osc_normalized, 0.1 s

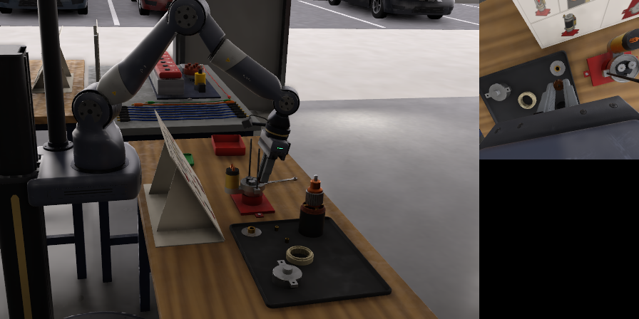R 498 -180 175, -22 1 -98, 2 100 1, 19. Base. Camera 40 -1538 783, 26 90 -36, 97 -26 4

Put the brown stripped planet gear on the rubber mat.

[-0.030, -0.119, -0.091, 0.000, 0.000, 0.000, 1.00, 0.000, 0.000, 0.000]
